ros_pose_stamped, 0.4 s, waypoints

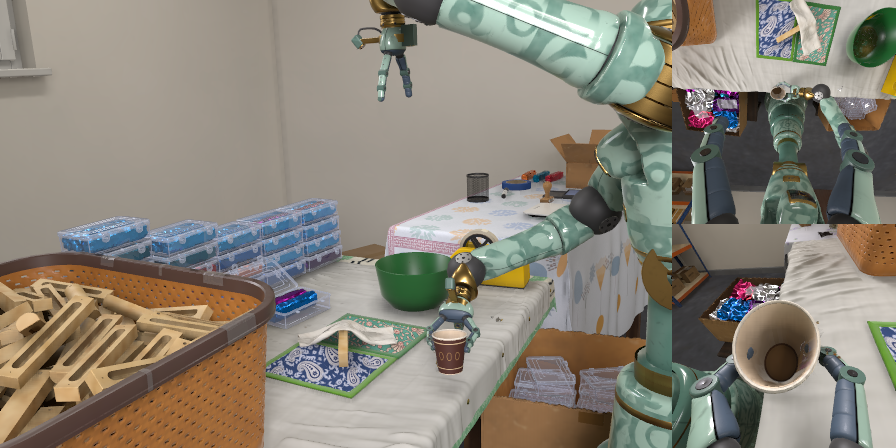R 326 65 69, -13 89 -44, 99 13 -3, 41, tips 0 -30 96, 0 22 97. L 410 46 463, 0 0 -100, 0 -100 0, 83, tips 0 50 96, 0 -49 97. Camera -28 971 503, 50 -83 -23, -86 -50 -6
right_pose: {position: {x: 0.3261, y: 0.0648, z: 0.0689}, orientation: {x: -0.564, y: -0.633, z: -0.340, w: 0.408}}
right_gripper: {position: 0.0406}
right_thumb: {thumb_x: 0.0000, thumb_y: -0.0300, thumb_z: 0.0962}
right_index: {index_x: 0.0000, index_y: 0.0215, index_z: 0.0970}
left_pose: {position: {x: 0.4102, y: 0.0463, z: 0.4629}, orientation: {x: -1.000, y: 0.000, z: 0.001, w: 0.001}}
left_gripper: {position: 0.0832}
left_thumb: {thumb_x: 0.0000, thumb_y: 0.0497, thumb_z: 0.0964}
left_index: {index_x: 0.0000, index_y: -0.0493, index_z: 0.0967}

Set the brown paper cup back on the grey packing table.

right_pose: {position: {x: 0.3217, y: 0.0711, z: 0.0404}, orientation: {x: -0.556, y: -0.647, z: -0.341, w: 0.396}}
right_gripper: {position: 0.0259}
right_thumb: {thumb_x: 0.0000, thumb_y: -0.0224, thumb_z: 0.0953}
right_index: {index_x: 0.0000, index_y: 0.0103, index_z: 0.0947}
left_pose: {position: {x: 0.4103, y: 0.0463, z: 0.4630}, orientation: {x: -1.000, y: 0.000, z: 0.001, w: 0.001}}
